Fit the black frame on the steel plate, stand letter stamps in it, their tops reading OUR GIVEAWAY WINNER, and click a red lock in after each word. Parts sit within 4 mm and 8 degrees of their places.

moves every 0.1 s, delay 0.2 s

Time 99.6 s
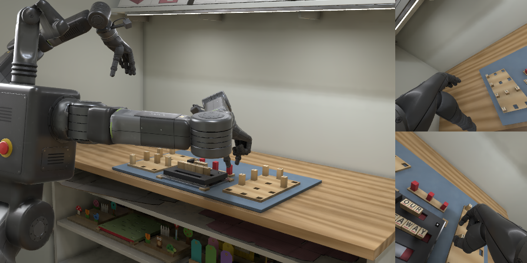C511 R537591605501600501567499574015t515525624i515568625m507543573r490541566l478540558e511549508 L438527668500600500452500412096t515512623i521394624m504394625r487393622l472396602e353508662

R551500487500499500500
R551500487
R550501488500499500500
R540504490e505500512
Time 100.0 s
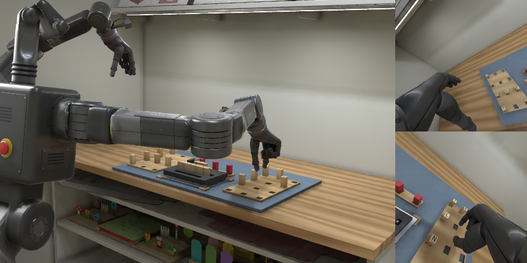C511 R558592600500600500566500575015t515525624i515568625m507543574r490541566l479540559e512549509 L438527668500600500452500412096t515512623i521394624m504394625r487393622l472396602e353508662

R526508493e504499510
R513505496500500499500e502498505
hold
hold
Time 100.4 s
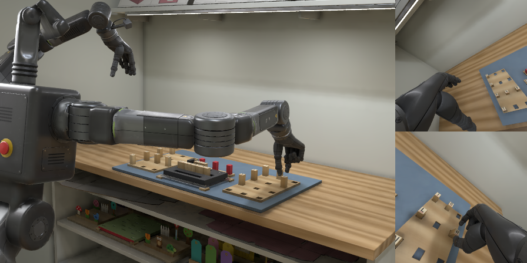C511 R573595596499600500565500576015t515525624i515568625m507543574r490541566l479540559e513549513 L438527668500600500452500412096t515512623i521394624m504394625r487393622l472396602e353508662

hold
hold
hold
hold
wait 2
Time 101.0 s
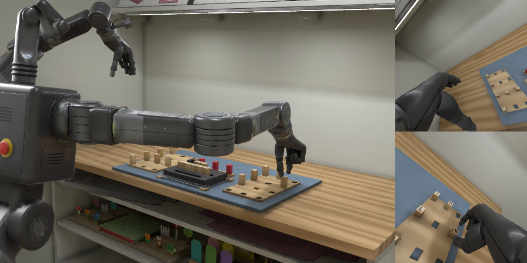C511 R574595596500600500565500576015t515525624i515568625m507543574r490541566l479540559e513549513 L438527668500600500452500412096t515512623i521394624m504394625r487393622l472396602e353508662

R498504500t500504500i500495500
R498510500
R498511499t500504500i500495500
R499506499t500503500i500495500
R499502500t500503500i501495500
R499498500t500503500i501495500
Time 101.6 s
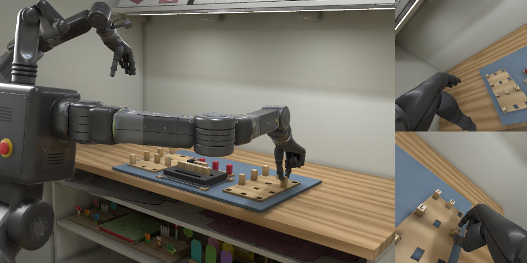C511 R574599596500600500565500576009t515529624i515564625m507543574r490541566l479540559e513549513 L438527668500600500452500412096t515512623i521394624m504394625r487393622l472396602e353508662

R499491500t500503500i501495500
R499483500i500497499
R497473500t501506498i501493497m500500498r500500498l500500499
R492467501t501511497i501489496m500500497r500500497l500500497
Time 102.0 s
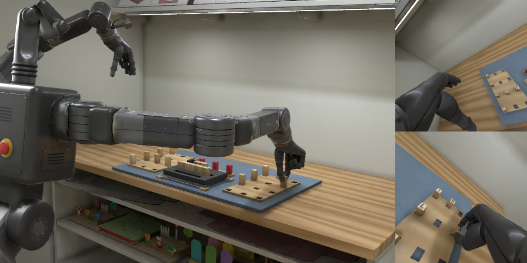C511 R574598596500600500565500576005t515531624i516559626m507543574r490541566l479540559e513549513 L438527668500600500452500412096t515512623i521394624m504394625r487393622l472396602e353508662

R477469506i501490497m500500497r500500497
R460478510t501511497i502490497m500500497r500500497l501501498
R448488513t501511497m500500497r500500497l501501498
R444495514m500500497l501501498
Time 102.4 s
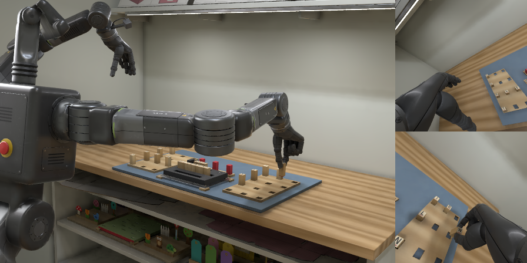C511 R570587597500600500565500576004t515532624i516558625m507543572r490541563l479540557e513548513 L438527668500600500452500412096t515512623i521394624m504394625r487393622l472396602e353508662

R444499514m500500497r500500497l500500498
R444499514
R444499514m500500497r500501497l500500498
R443499515
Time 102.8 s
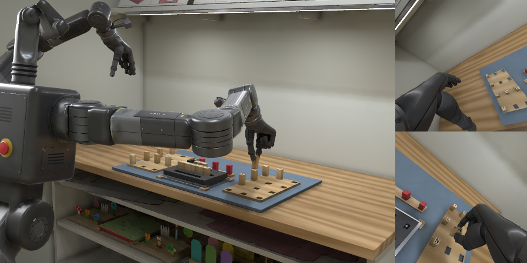C511 R549585603500600500565499576004t515532624i516558625m507544568r490541560l479541554e512548509 L438527668500600500452500412096t515512623i521394624m504394625r487393622l472396602e353508662

R443499515m500500497r500501498l500501498
R443499515
R444499515e507496523
R443499515t502511497m500501499r500501499
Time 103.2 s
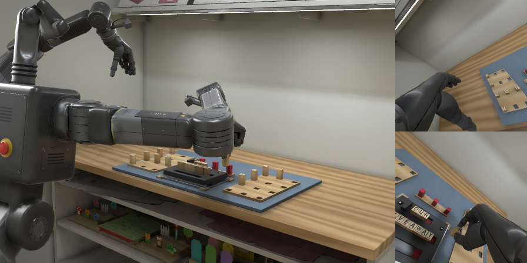C511 R526585609500600500565500576004t515532624i516558625m507544565r490541557l478541552e513548512 L438527668500600500452500412096t515512623i521394624m504394625r487393622l472396602e353508662

R445498514499500500500
R447499513
R455499511
R465499509
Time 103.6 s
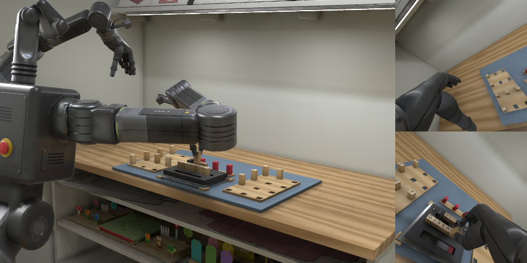C511 R503585615500600500565500576004t515532624i516558625m507545563r490542556l478542551e516547523 L438527668500600500452500412096t515512623i521394624m504394625r487393622l472396602e353508662

R480499505
hold
hold
hold
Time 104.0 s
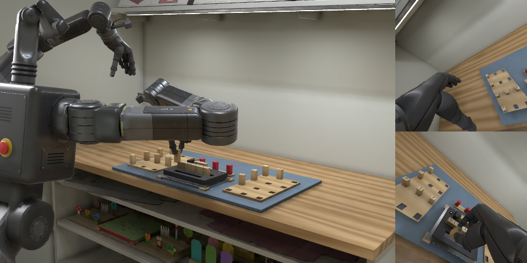C511 R489585619500600500565500576004t515532624i516558625m507545563r490542556l478542551e517547535 L438527668500600500452500412096t515512623i521394624m504394625r487393622l472396602e354508662

hold
R499507500502503499500
R499515499504505497500e500503499
R499519499503504498500
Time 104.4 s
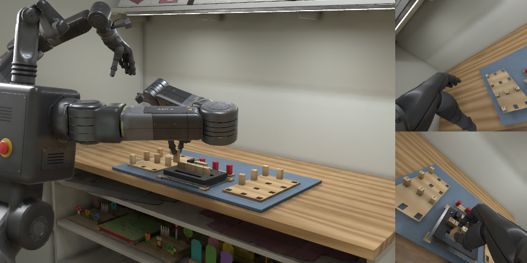C511 R489585619500600500565500576004t515532624i516558625m507545563r490542556l478542551e517547535 L438526668500600500452500412096t515512623i521394624m504394625r487393622l472396602e354508662

R499517499
R498516500500501500500t503511497
R498515500
R498512500
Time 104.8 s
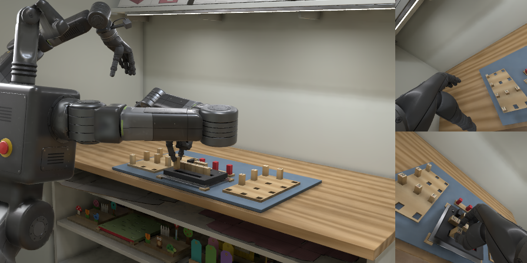C511 R489592619502600503569496572004t515532624i516558625m507545563r490542556l478542551e517549535 L438527668500600500452500412096t515512623i521394624m504394625r487393622l472396602e354508662

R499507500
R498503500
hold
hold
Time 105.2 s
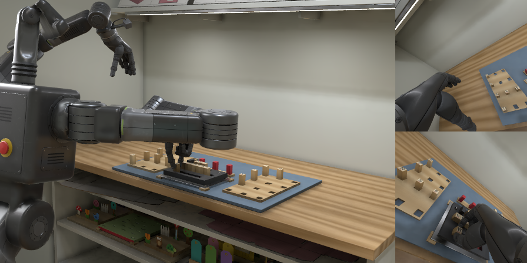C511 R489597619502600503569496572004t516532624i516558625m507545563r490542556l478542551e517551536 L438527668500600500452500412096t515512623i521394624m504394625r487393622l472396602e354508662

hold
Rt500506498i500495498
R499499500t500501500i500500501
Rt500499500i500501500
R499498499t500498500i500501500
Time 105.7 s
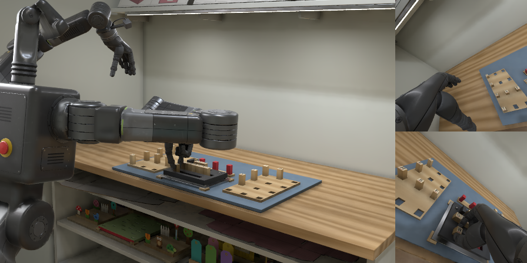C511 R489598620502600503569496572005t516532624i516558625m507545563r490542556l478542551e517551536 L438527668500600500452500412096t515512623i521394624m504394625r487393622l472396602e354508662

Rt501498500i500502499
R498497498t501498500i500503500
R497492498t500494500i499508500m500499504r500500503l500499501
R498487498t499496500r500499504l501498505
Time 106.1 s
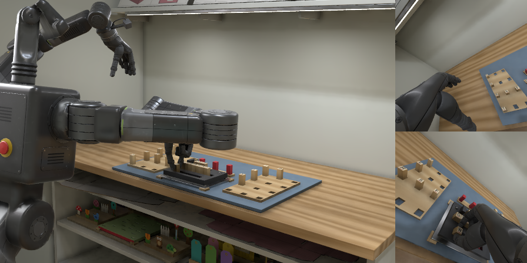C511 R489597619502600503569496572008t516529624i516560626m507545563r490542556l478542551e517551536 L438527668500600500452500412096t515512623i521394624m504394625r487393622l472396602e354508662

R503483500m500498505r500497504l500499504
R511483501500499500500m499500506r500499505l500499502
R527488503r500499504l500500502
R541494504499499500500m500501504r500501503
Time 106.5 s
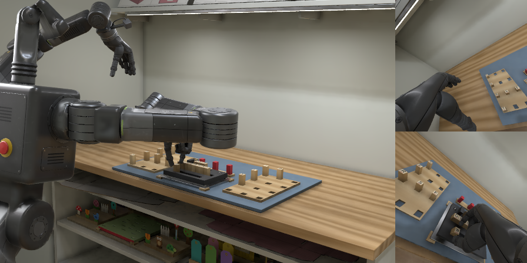C511 R489593619502600503569496572015t516525624i515568626m507543567r490541560l479540555e517550535 L438527668500600500452500412096t515512623i521394624m504394625r487393622l472396602e354508662

R550499505499499500500r500500502
R553500506m500500502r500500502l500500502
R554500506500499500500
R555500506500499500500
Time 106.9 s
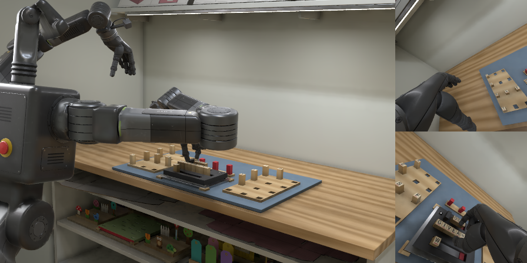C511 R504591621502600502568497573016t516525624i515569626m507543573r490541564l478540557e517549528 L438526668500600500452500412096t515512623i521394624m504394625r487393622l472396602e354508662

R555500506500499500500m500500501l501500501e500497499
R555500506500499500500
R555499507500499500500
R553500507500499500500
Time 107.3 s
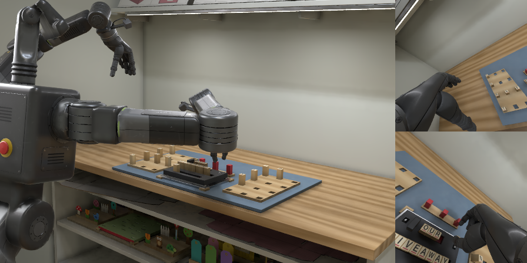C511 R527592623501600501567499574016t516525624i515569626m506543574r490540566l478540559e516549525 L438527668500600500452500412096t515512623i521394624m504394625r487393622l472396602e353508662

R554500506500499500500
R552501506500499499500
R542504505500499499500
R528508504
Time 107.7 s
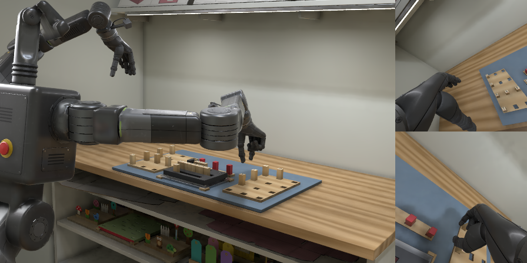C511 R550592626500600500566500575016t516525624i515569626m506543574r490540566l479540559e517549530 L438526668500600500452500412096t515512623i521394624m504394625r487393622l472396602e354508662

R513506502500499500500
hold
hold
hold
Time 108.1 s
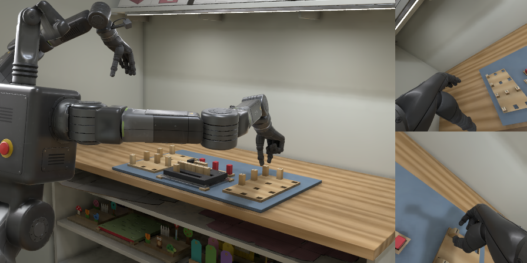C511 R564595627500600500565500576016t516525624i515569626m506543574r490540566l479540559e517550536 L438527668500600500452500412096t515512623i521394624m504394625r487393622l472396602e353508662

R499499499
R499503499t499505500i500494500
R499509500
R498511500t500505500i500493500
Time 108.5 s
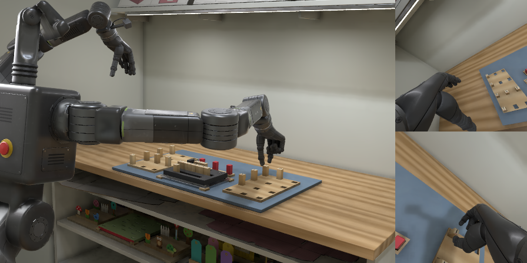C511 R564595627500600500564500577016t516525624i515569626m506543574r490540566l479540559e517550536 L438526668500600500452500412096t515512623i521394624m504394625r487393622l472396602e353508662

R499508500t500505500i500493500
R499503500t500504500i501493500
Rt500502500
R498496499t501504499i501494498m500500499
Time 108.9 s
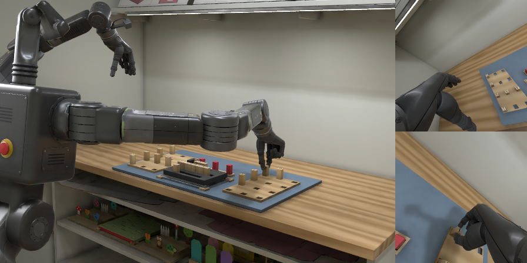C511 R564599627500600500564500577006t515531625i515561626m506543574r490540566l479540559e517552536 L438527668500600500452500412096t515512623i521394624m504394625r487393622l472396602e353508662

R498489499t501509497i501491496m500500497r500500498l500500498
R498479500t502513496i502488496r500500497
R497469500t501513496i502489496m500500497l500500497e500489502
R487467498i502488496m500500497r500500497
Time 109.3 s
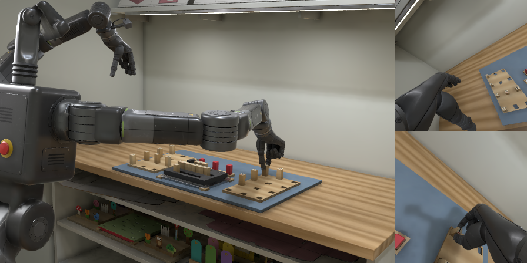C511 R564598627500600500564500577005t515531625i516558626m506543573r490540565l479540558e517551536 L438527668500600500452500412096t515512623i521394624m504394625r487393622l472396602e353508662

R470472495m500500497r500500497l501501498
R455483492499501500500m500500497r500500497l501501498
R447491491
R445497491m500500497r500500497l500500498
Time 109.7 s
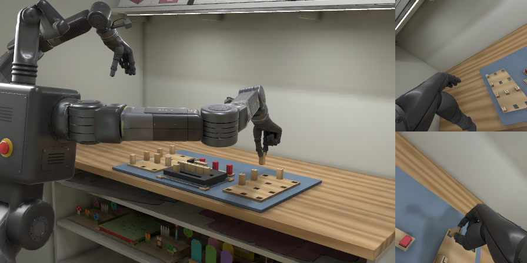C511 R559587627500600500564500577004t515532624i516558626m506544569r491540561l479540555e517548534 L438527668500600500452500412096t515512623i521394624m504394625r487393622l472396602e353508662

R445499491500500500500
R445499491m500500497r499501498l500500498
R444499491
R444500491
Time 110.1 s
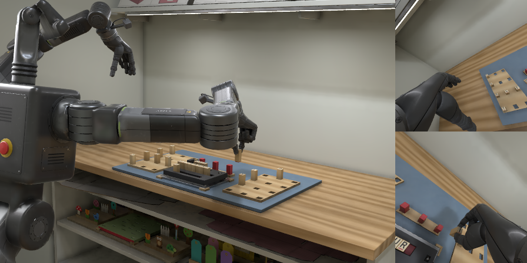C511 R537585623501600500565500576004t515532624i516558626m507544566r491540558l479541553e516548526 L438527668500600500452500412096t515512623i521394624m504394625r487393622l472396602e353508662

R445500491m500501498r500501499l500501499e500496500
R445499492
R446498492
R452499493r500501499
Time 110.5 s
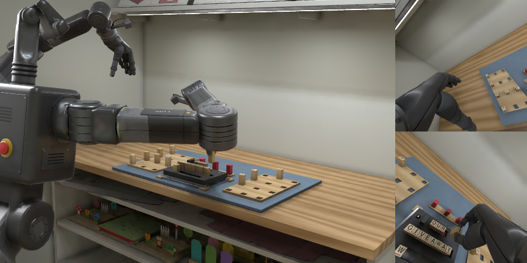C511 R515585620501600500565499576004t515532624i516558626m507544564r490541557l479541552e516547524 L438527668500600500452500412096t515512623i521394624m504394625r487393622l472396602e353508662

R460500494
R472499496
R486499497
hold
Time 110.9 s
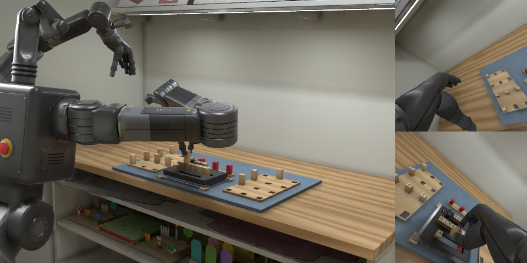C511 R496585617501600500565499576004t515532624i516558626m507545563r490542556l478542551e517546528 L438527668500600500452500412096t515512623i521394624m504394625r487393622l472396602e354508662

hold
hold
R499507500500502500500
R500515501500504499500
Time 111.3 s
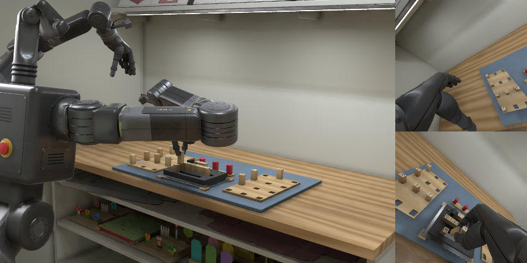C511 R493585616500600500565500576004t515532624i516558626m507545563r490542556l478542551e517546530 L438527668500600500452500412096t515512623i521394624m504394625r487393622l472396602e354508662

R499519501
R498517501
R497516501
R497514501
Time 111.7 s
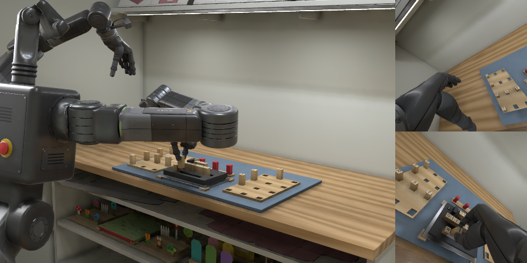C511 R493590616501600500568500574004t515532624i516558626m507545563r490542556l478542551e517548531 L438527668500600500452500412096t515512623i521394624m504394625r487393622l472396602e354508662

R497511500
R498508500
hold
hold
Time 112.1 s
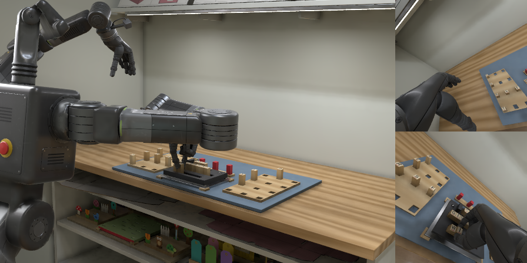C511 R492597617501600500568500574004t515532624i516558626m507545563r490542556l478542551e517550531 L438527668500600500452500412096t515512623i521394624m504394625r487393622l472396602e354508662

hold
Rt503512497r500501500
hold
Rt501506498i501494498
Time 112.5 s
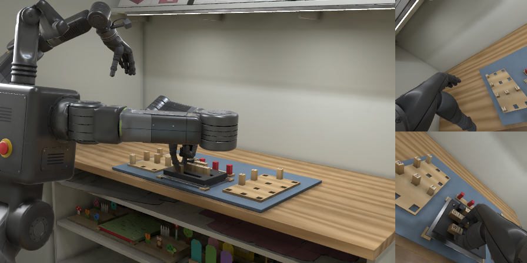C511 R492598617501600500568499574004t515532624i516558626m507545563r490542556l478542551e517551531 L438527668500600500452500412096t515512623i521394624m504394625r487393622l472396602e354508662

Rt499500500i500500501r500499500
R499499500t500499500i500501500
Rt500499500i500501500
R498498499t500498500i500502499
Rt500498500i500503500
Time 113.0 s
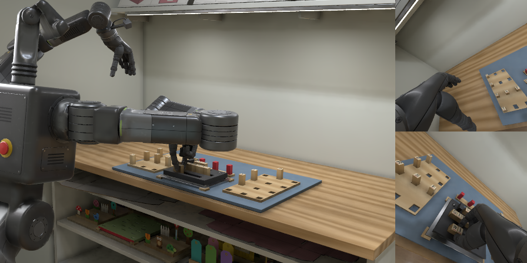C511 R492598617501600500568500574007t515530624i516559626m507545563r490542556l478542551e517551531 L438527668500600500452500412096t515512623i521394624m504394625r487393622l472396602e354508662

R497494498t500493500i499509500m500499504r500500503l500500502
R498489498t500495500i499508500r500499504l500499503
R501485497t500498500m500498505r500497504l501498506
R506483496i500501499m500500506r500499505e499491492
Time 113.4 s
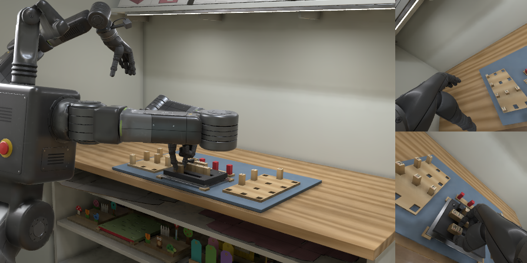C511 R492597617501600500568499574014t515525625i515566626m507544565r490542558l478541552e517550531 L438527668500600500452500412096t515512623i521394624m504394625r487393622l472396602e354508662

R517486494r500500504l500500503
R532492490500499500500m500501504r500501503l500500502
R544498485r500500502l500500502
R550500483500499500500m499500502r500500502
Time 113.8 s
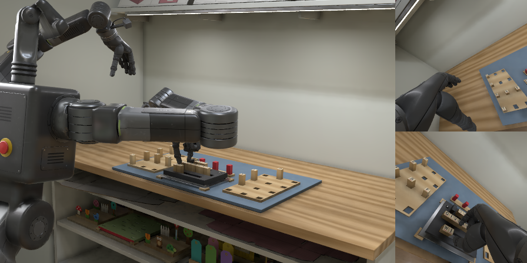C511 R497591615501600500567499574016t515525624i515568625m507544571r490540564l479540557e517548528 L438526668500600500452500412096t515512623i521394624m504394625r487393622l472396602e353508662

R552500483500499500500l500499501
R552500484m500500501
R552501483501499500500m500500501
R552501483501499500500
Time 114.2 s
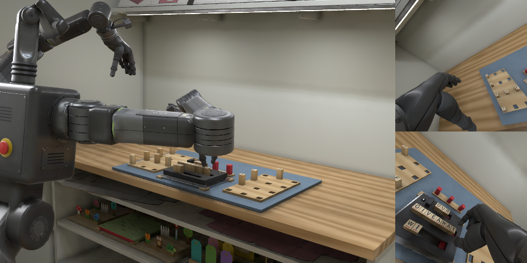C511 R518591608500600499566500575016t515525624i515568625m506543573r490540566l479539559e513548513 L438527668500600500452500412096t515512623i521394624m504394625r487393622l472396602e353508662

R546503485
R534507489500499500500
R520508493
hold
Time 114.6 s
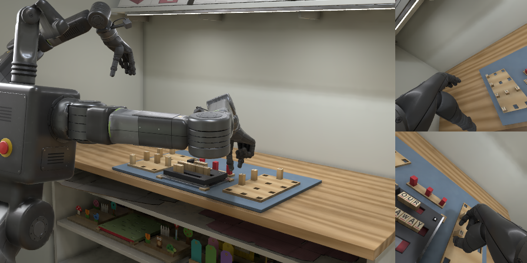C511 R538593602500600500565500576016t515525624i515568625m506543574r490540566l479539560e510548505 L438526668500600500452500412096t515512623i521394624m504394625r487393622l472396602e353508662

R500499499500500499500
hold
hold
R499505500t501503500i500499500
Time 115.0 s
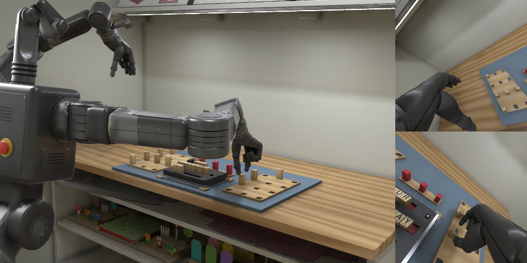C511 R541595601500600500565500576016t515525624i515568625m506543574r490540566l479539560e510548505 L438527668500600500452500412096t515512623i521394624m504394625r487393622l472396602e353508662

R499512500t501506500i500496500
R499512500t500505500
R499506500t500505500i500496500
Rt500504500i500496500
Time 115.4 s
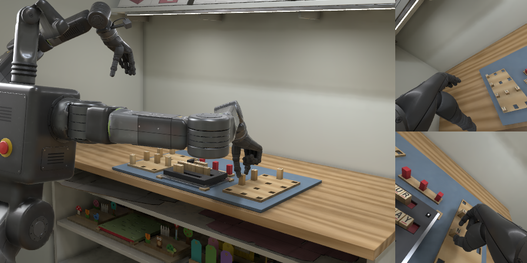C511 R541598601500600500565500576011t515529625i515566625m506543574r490540566l479539560e510549505 L438527668500600500452500412096t515512623i521394624m504394625r487393622l472396602e353508662

Rt500504500i500496500
R499492499t500505500i500496500
R499485499t500501500i500499500
R498475500t500505498i500495498m500500499r500500499l500500499
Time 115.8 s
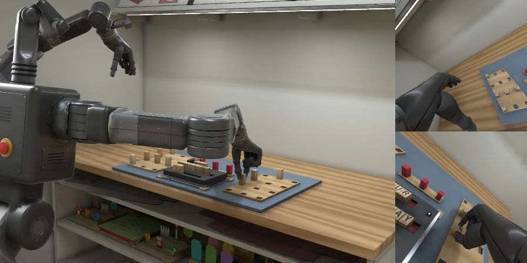C511 R541599601500600500565500576005t515533625i515562625m506543574r490540566l479539560e510549505 L438527668500600500452500412096t515512623i521394624m504394625r487393622l472396602e353508662

R494469501t500509497i501491497m500500497r500500497l501500498
R480469505t501511496i502489497l501501497
R465476509m500500497r500500497
R454486513t501511497m500500497r500500497l501500497
